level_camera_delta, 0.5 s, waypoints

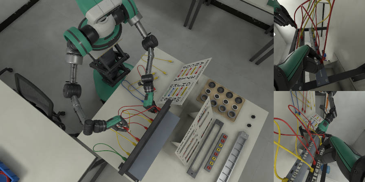R -66 1014 158, 70 58 -41, 51 -1 86, 1, tips 16 36 124, 16 59 125, 7 45 63, -10 43 56, -22 41 51. L 115 1116 290, 62 61 -50, 58 7 81, 2, tips 15 -34 124, 16 -57 126, 7 -45 63, -10 -43 56, -22 -42 51. Base. Camera 1310, 0 93 36, 100 0 0

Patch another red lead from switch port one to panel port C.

R501500500500500500499t502518494i503483494m500500500r500500500l501499501 L507501497499499502499t502480493i503520491r500500500l501500501 B500500500
